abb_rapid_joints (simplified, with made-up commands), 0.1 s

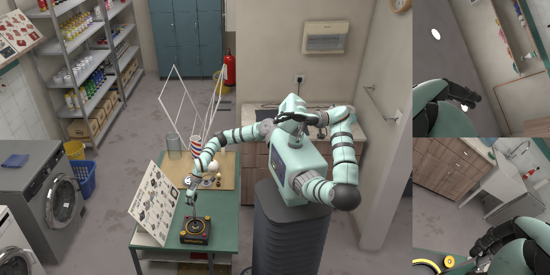R joints 54 41 -54 102 75 -76 46, 484 -66 1111, 0 -1 -100, 75 66 -1, 15, tips 11 25 104, 20 54 105, 4 52 104. L joints 160 93 -54 126 138 -132 52, 155 256 1711, 81 54 -21, -58 69 -44, 81, tips 13 10 103, 18 -89 104, 3 -90 105. Torso joints 445. Base. Camera 548 1127 2340, -11 -81 -57, -98 17 -6
T_ROB_R: MoveAbsJ [54.5,41.1,-53.7,101.8,75.0,-76.2,45.7], v10, fine, tool0;
T_ROB_R: g_MoveTo 15.4;
T_ROB_R: Set_thumb [10.8,24.8,104.1];
T_ROB_R: Set_index [20.1,53.7,105.0];
T_ROB_R: Set_middle [4.4,51.9,104.2];
T_ROB_L: MoveAbsJ [159.6,92.8,-54.1,125.7,138.0,-132.3,52.3], v10, fine, tool0;
T_ROB_L: g_MoveTo 80.6;
T_ROB_L: Set_thumb [12.8,10.4,103.3];
T_ROB_L: Set_index [17.8,-89.1,104.2];
T_ROB_L: Set_middle [3.4,-89.6,105.2];
Set_torso [445.1];
Set_base [0.0,0.0,0.0];

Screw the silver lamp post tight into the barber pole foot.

T_ROB_R: MoveAbsJ [56.0,40.9,-52.2,92.2,97.4,-71.8,4.9], v400, fine, tool0;
T_ROB_R: g_MoveTo 16.1;
T_ROB_R: Set_thumb [12.8,24.8,104.1];
T_ROB_R: Set_middle [5.2,53.8,105.1];
T_ROB_L: Set_thumb [12.7,10.3,103.3];
T_ROB_L: Set_index [17.8,-89.0,104.3];
Set_base [0.1,0.1,0.0];
